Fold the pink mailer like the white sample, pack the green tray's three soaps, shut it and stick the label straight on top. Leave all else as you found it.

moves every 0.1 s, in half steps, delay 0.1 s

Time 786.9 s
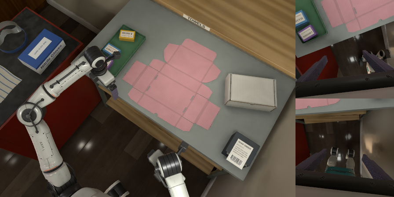C569 R520755273500600500567500426128e540701201 L457764368500600500567500426128e400715322

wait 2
L497500500
L492498500500498500500
L486496500500494497500
L482496501500492497500
L476496502500492497500e479498490
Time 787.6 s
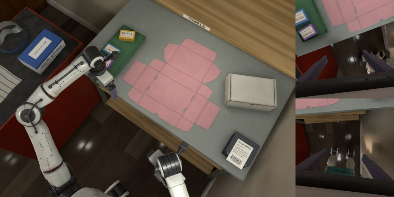C569 R520755273500600500567500426128e540701201 L455764368501600500569499428128e398716322

L473496502501490496500e473498487
L469496500500488494500e467504487
L463498500499486493500e463508489
L462500499499486493500e460510489
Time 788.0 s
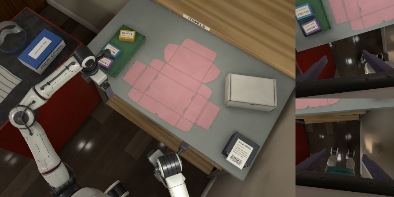C569 R520755273500600500567500426128e540701201 L449763368505600500575497433128e391717319

L462504496496484493500e459512487
L462508493494484492500e459516487
L462510490496484490500e455520486
L466512489494484489500e455524486
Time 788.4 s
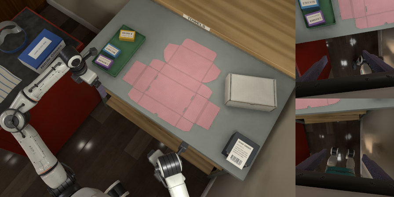C569 R520755273500600500567500426128e540701201 L440764367512599499581490443128e381721316

L469518486491486489500e458528489
L474524483491486489500e459534490
L483526480490486487500e460540492
L490526476489488486500e465544496
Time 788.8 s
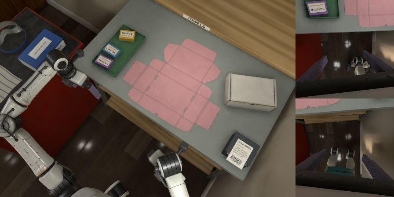C569 R520755273500600500567500426128e540701201 L434768363522598495586479453128e371728314

L498530473486492486500e469546497
L507532470486494486500
L517530469486496486500
L527528465486498486500e486554509
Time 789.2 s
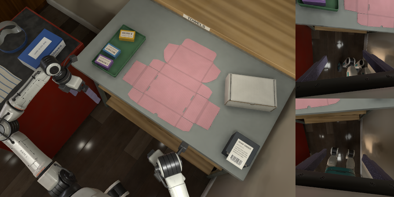C569 R520755273500600500567500426128e540701201 L435775357533594488585465462128e365739313

L534526460487500487500e492554511
L542522457487502487500e499554516
L548516455486506489500e506552520
L554512452487510490500e513546524
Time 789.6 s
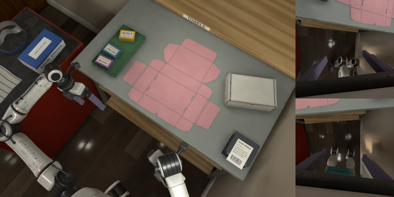C569 R520755273500600500567500426128e540701201 L443780349542588479581453465128e364751316

L555510447490512490500e517542525
L556504446491512492500e520536525
L556498443494514494500e527528527
L553494440496514496500
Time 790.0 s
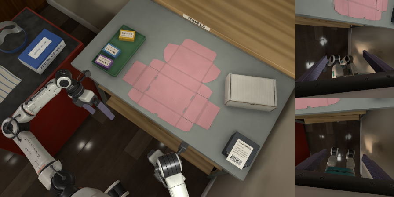C569 R520755273500600500567500426128e540701201 L455781337546583469574445462128e369758322

L549492439497516497500e534516528
Re501498499 L545490440499516499500e537508528
Re501502499 L541490442501516501500e537498525
L537488440504516501500e537494522
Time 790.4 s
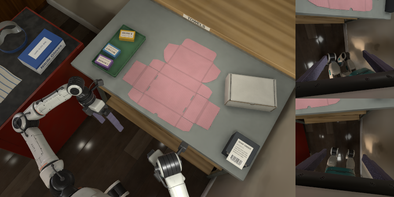C569 R520755273500600500567500426128e540701201 L466780325542583463569444454128e377760328

L531488443506514503500e535488521
L524492448507512504500e533484515
L518494450509512506500e531478514
L513494456509512506500e528474511
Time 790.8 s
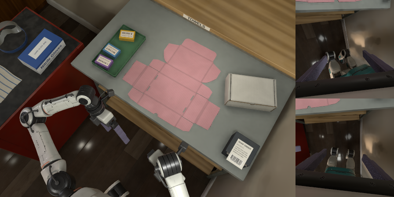C569 R520755273500600500567500426128e540701201 L472778312535586463566449444128e384757332

L508496460509510506500e525472508
L505498463509508506500e521476507
L504498467510506507500e520474506
L501500473510506507500e518474504
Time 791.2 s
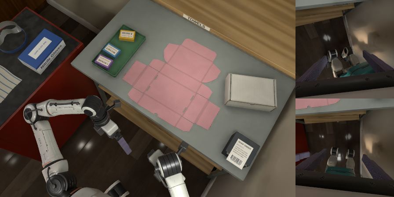C569 R520755273500600500567500426128e540701201 L474777304528590467564457436128e389751334

L500500477509506506500e516474501
L499502482509504506500e513478501
L497502486508502503500e510482499
L497500489507502504500e504482499
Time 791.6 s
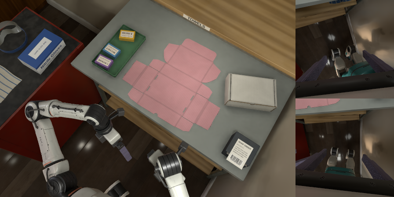C569 R520755273500600500567500426128e540701201 L474777299523593473563465431128e392746334

L497500492506502503500e506482497
L499502493504500501500
L499502496503500503500
hold
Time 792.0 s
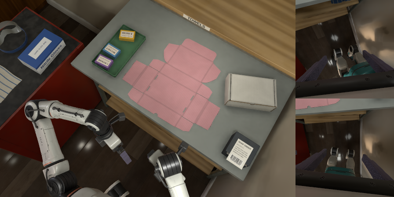C569 R520755273500600500567500426128e540701201 L473778297521595477564469430128e394743334

hold
hold
B500500501
B500500506
B500500515
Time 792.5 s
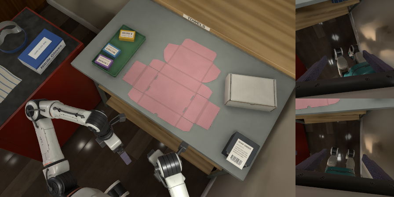C569 R520755273500600500567500426128e540701202 L473778297520595477564469430128e393743334

B500500526
R499500501 B500500537
L497500500 B500500546
B500500554
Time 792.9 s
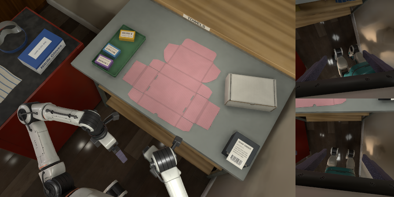C569 R514755279500600500573500432128e540701212 L465778299522595479570469436128e380743327

B500500562
R499500501 B500500568
B500500573
B500500576
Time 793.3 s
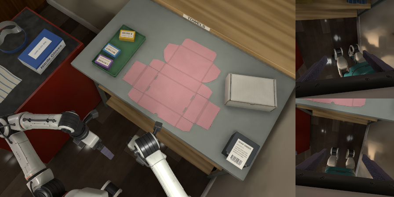C569 R499755290500600500585500448128e538701230 L448778300526595484581469450128e358743310

B500500578
B500500579
B500500579
B500500577
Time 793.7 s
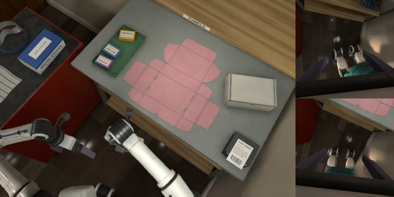C569 R479755299500600500595500469128e531701250 L426778297529595490591469471128e337743285

B500500573
B500500568
B500500562
B500500554
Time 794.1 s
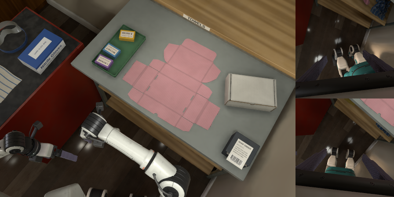C569 R459755303500600500600500491128e521701266 L408778289531595497595469491128e324743259

B500500546
B500500537
R501500499 B500500527
R503500500 L501500501 B500500517
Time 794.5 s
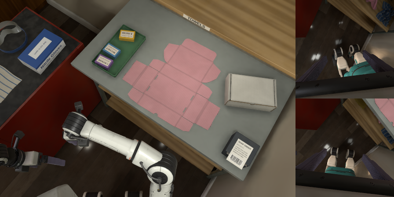C569 R447755303500600500600500504128e514701274 L398778283531595501595469504128e319743244

hold
B505500501
B515500499
B527500500
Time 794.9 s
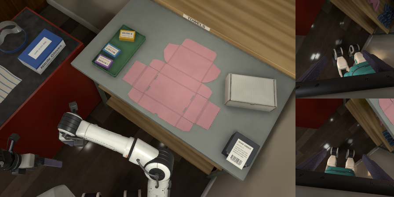C569 R445755304500600500600500506128e513701277 L397777283531595502595469506128e318743245

B537500500
B545500500
B552500500
B559500500
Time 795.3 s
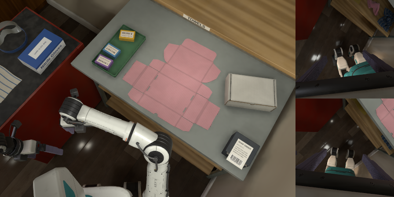C569 R444755321500600500600500506128e512701296 L396777300531595502595469506128e317743264

B564500499
B566500499
B566500499
B565500500
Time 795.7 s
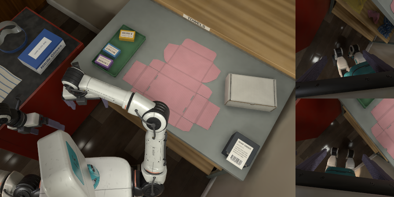C569 R443755349500600500600500506128e511701324 L394778329531595501595469505128e316743293

B562500500
B558500500
B552500499
B544500499
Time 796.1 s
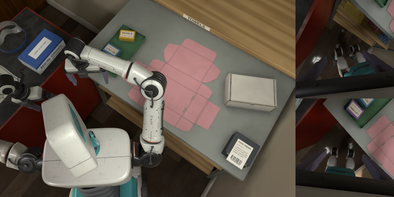C569 R441755376500600500600500506128e509701350 L393778355531595501595469505128e314743319

B535500500
B526500500
B515500500
B505500498
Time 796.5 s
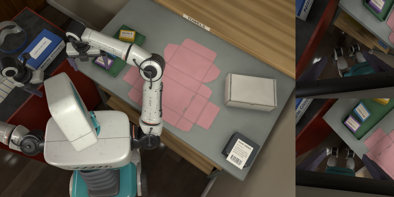C569 R441755391500600500600500505128e509701362 L392778370531595501595469505128e314743331

B500500491
B499500479
R501500501 L501500501 B500500466
R503500500 B501500454
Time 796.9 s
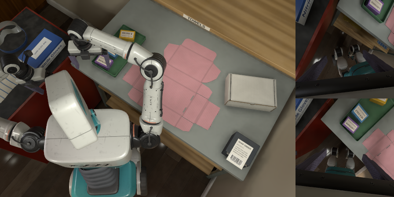C569 R445755391500600500600500501128e512701358 L395778372531595500595469501128e316743339

R503500500 L503500500 B501500443
B500500435
L501500501 B500500429
R501500499 B500500426
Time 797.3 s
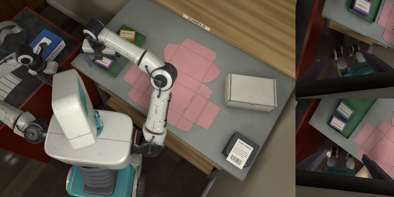C569 R462755390500600500599500483128e523701344 L410778380530595494594469484128e326743363

B500500426
B500500428
B500500431
B500500438
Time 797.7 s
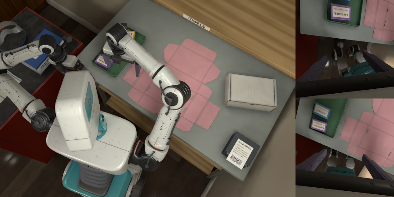C569 R482755384500600500592500462128e531701326 L429778386528595488588469464128e344743388

B500500447
B500500457
R499500501 B500500469
L499500499 B500500482
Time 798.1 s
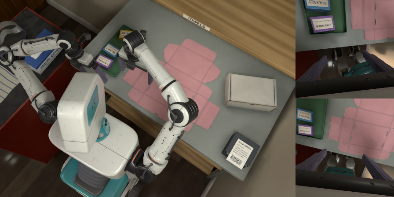C569 R494755377500600500585500448128e534701314 L443778388526595484581469451128e357743401

L497500500
R497500500
hold
hold
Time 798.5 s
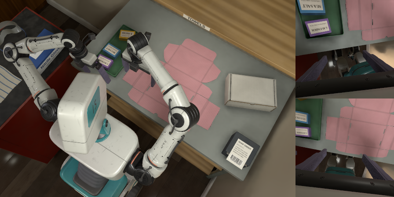C569 R495755376500600500584500447128e534701314 L444778388526595483580469449128e358743402

hold
R513508490500508500460 L508502497500500500460
R525516480500518500460 L518504493500500500460
R539522472500528500460 L530508487500500500460
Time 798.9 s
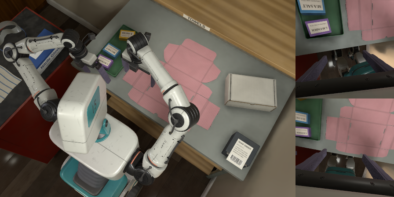C569 R497756375500600500582500443128e537701311 L445778388526595483580469449128e359742402

R547526467500534500500 L538510484
R551528463500536500500e535498450 L544512481
R551530463500536500460e532498450 L548512480500500500460
R548530463500536500460e532502453 L549512481500502500460
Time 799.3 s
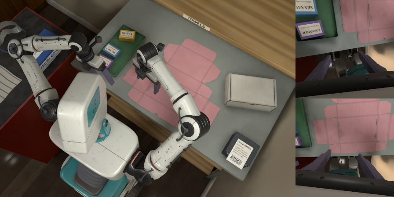C569 R507762368500600500565500424078e545701301 L454780384526595483581469449078e367739406

R551528463500536500460e529506453 L549512481500502500460
R551528463499536501460e527508453 L551512480500500500460
R548528463497536500472 L551512480500500497471
R548530463499536499500 L549512481
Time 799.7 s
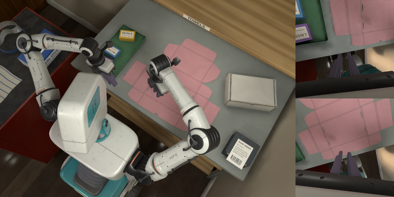C569 R518769360499600500542501409000e552703291 L465783380525595483580470448000e378735410

R548530463500536500500e541526459 L549512481
R551528463500536500500e542532460 L551512480
R551530463500534500500e539534460 L551512480
R549528464499534499500e537536460 L548512480
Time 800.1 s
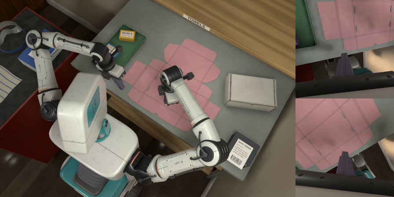C569 R529775352499600500516500401000e560709281 L476786376526595483580469448000e390733412

R551528463499536499500e532536459 L548512480
R551530463500536500500e534544460 L549512481
R548530463500536500500e532544459 L551512480
R548530463499536499500e527544459 L551512480
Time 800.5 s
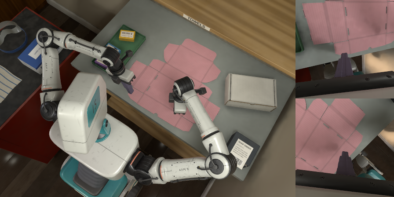C569 R540782344499600501489501401000e568718272 L487788371526595483580469448000e402731412

R549528462499536499500e525550460 L549512481
R551528463500536500500 L548512480
R551528463500536500500 L548512480e549492490
R548528463499534499500 L544510484e544494490
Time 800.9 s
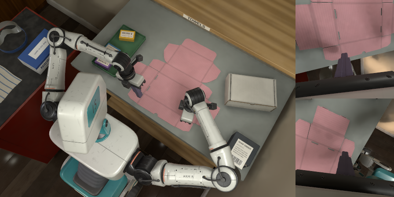C569 R551788336499600501462500408000e573729262 L498791367526595483580469448000e414730410

R545528466499534499500e514550463 L535508487e537498491
R538524473500528500500 L527508490500502500500e527500493
R528518477500520500500 L520506491
R514508489499510499500 L510502496
